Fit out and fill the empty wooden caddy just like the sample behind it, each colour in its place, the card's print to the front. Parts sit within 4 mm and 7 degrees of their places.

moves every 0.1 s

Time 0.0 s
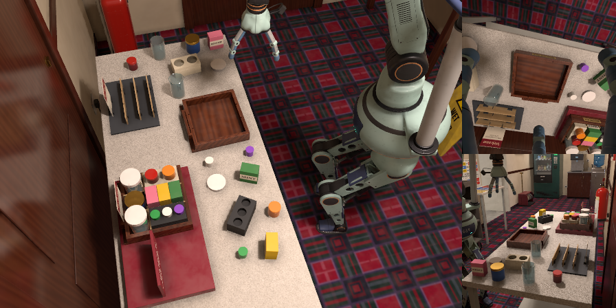C556 R520736513500600500493500400142t500418647i571541647m429541647e603652505

hold
B503498502
B510494506
B520488513
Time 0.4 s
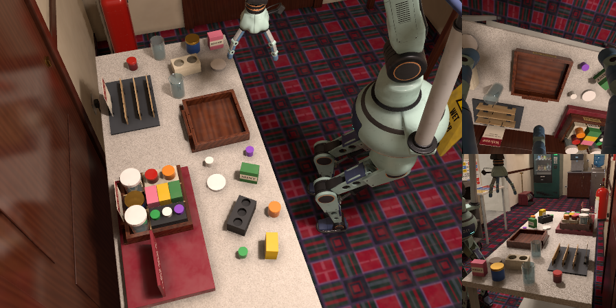C556 R519736513500600500493500400142t500418647i571541647m429541647e602652506

B530482519
B539476525
B546472530
B550470533
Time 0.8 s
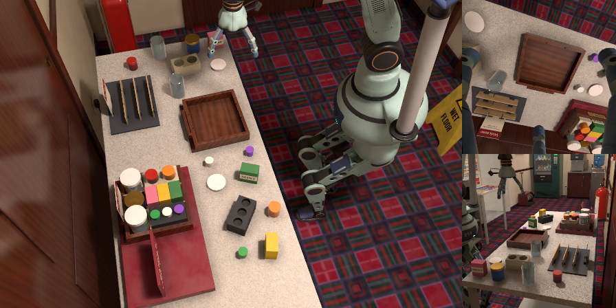C556 R500736516500600500502500400142t500418647i571541647m429541647e586652514

B553468534
B555467535
B556467536
B554469535
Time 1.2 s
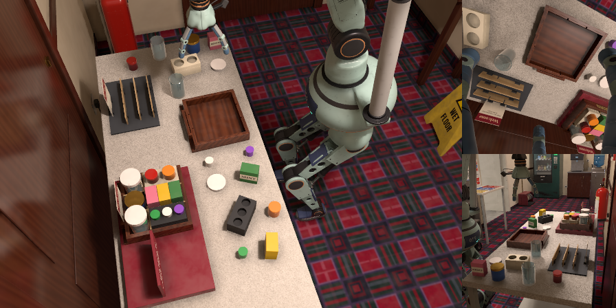C556 R479736518500600500511500401142t500418647i571541647m429541647e562652525

B548472531
B542475527
B535479523
B526484517
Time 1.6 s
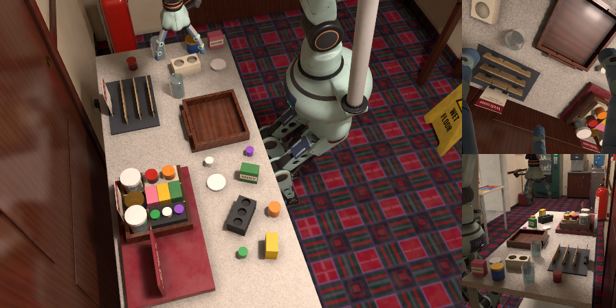C556 R457736517500600500520500402142t500418647i571541647m429541647e542652531

B517489511
B508495505
hold
hold
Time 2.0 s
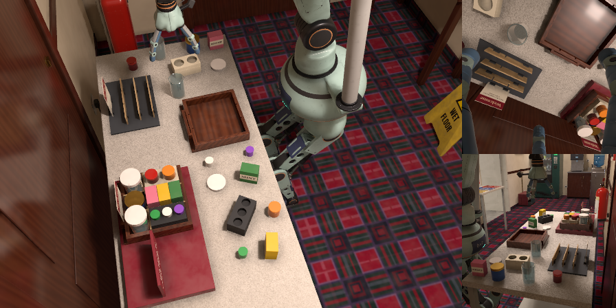C556 R455736516500600500522500402142t500418647i571541647m429541647e537652532

hold
hold
hold
hold
hold
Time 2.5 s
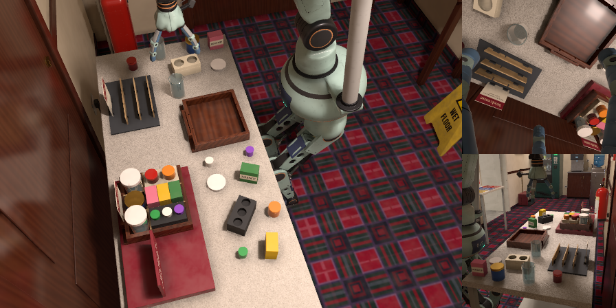C556 R455736516500600500522500402142t500418647i571541647m429541647e537652532

R493507499t500511500i491495500m509495500
R484516498500503500500t500512500i490494500m510494500
R472526496500513500500t500511500i490495500m510495500
R465533495500524500500t500507499i491495499m509495499
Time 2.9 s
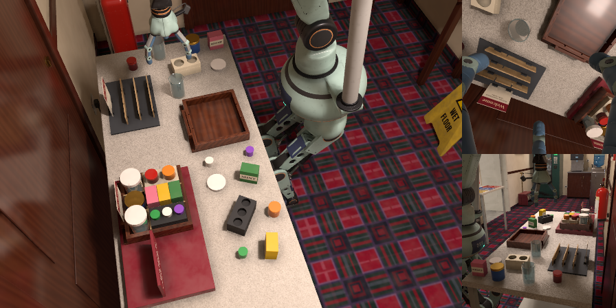C556 R450741516500600500517500402127t500429647i562536647m438536647e529656531

R463536495500530500500t500506500i491495500m509495500
R464535495500533501500t500505500i491494500m509494500
R465534495500534501500t500506500i490494500m510494500
R464534495500535501500t500507500i490494500m510494500
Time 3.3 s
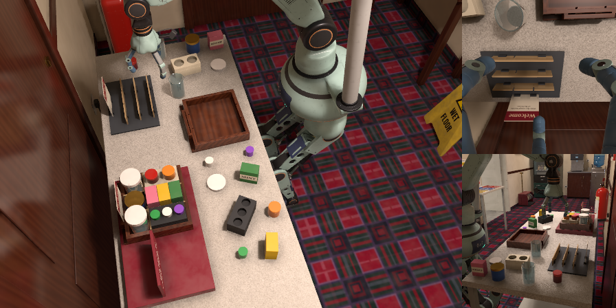C556 R432758514501600500465501406104t500436647i551529647m449529647e512667528

R464534495500535501500t500508500i490495500m510495500
R464534495500534501500t500508500i490494500m510494500
R464535495500534501500t500508500i490494500m510494500
R464535494500535501500t500508500i490494500m510494500
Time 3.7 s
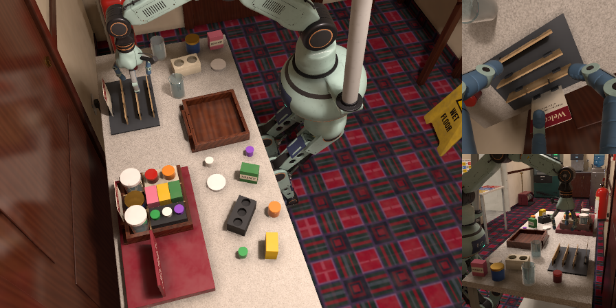C556 R418771512501600501428501431083t500445647i540523647m460523647e497684526

R464535494500534502500t500508500i489494500m511494500
R465535495500531502500t500511500i489494500m511494500
R474533497499521501500t500512500i489494500m511494500
R484529498499510501500t500512500i490494500m510494500
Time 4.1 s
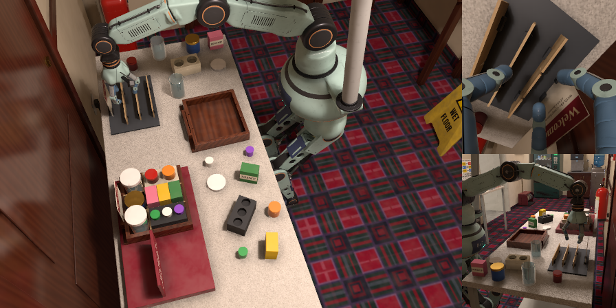C556 R403786510501600501404501472057t500456647i528516647m472516647e485707524

R492520499500504501500t500512500i495497500m505497500
R497513499t500513500i496498500m504498500
R500506500t500507500i498499499m502499499
Rt500507497i488493495m512493495
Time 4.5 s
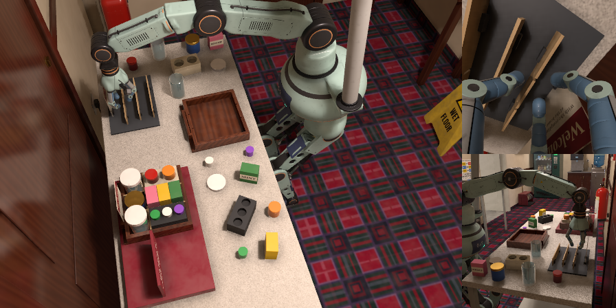C556 R400794510501600500403501478034t500473647i521512647m479512647e483712524

Rt500504500i499499500m501499500
Rt500508497i491495496m509495496
R500502500t500514495i486492492m514492492
R500508499t500500501i504502502m496502502
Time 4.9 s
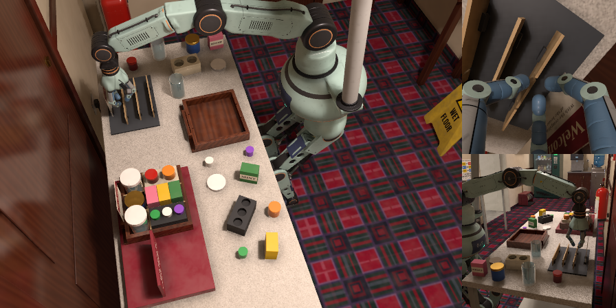C556 R400794510500600500403500478014t500481644i511507643m489507643e483712524

R500516499500500501500i509505504m491505504
R500521499
R501521500
R501517500
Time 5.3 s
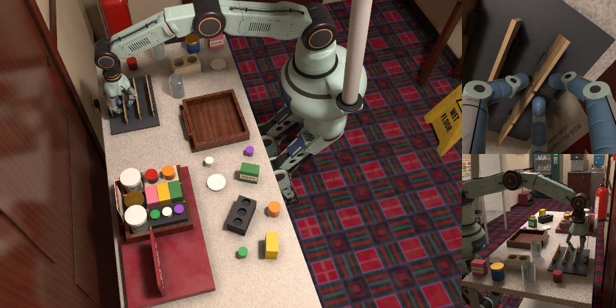C556 R400802510500600500403500478029t500477647i519511646m481511646e482715523

R500511500
R500505500
hold
hold
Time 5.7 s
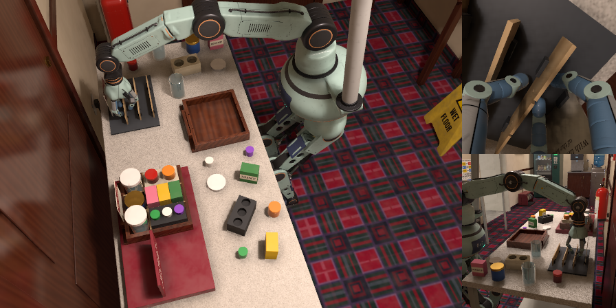C556 R400805510500600500403500478030t500477647i520511647m480511647e482716523

Rt500505500i496498500m504498500
hold
Rt500505500i495497500m505497500
Rt500505500i495497500m505497500
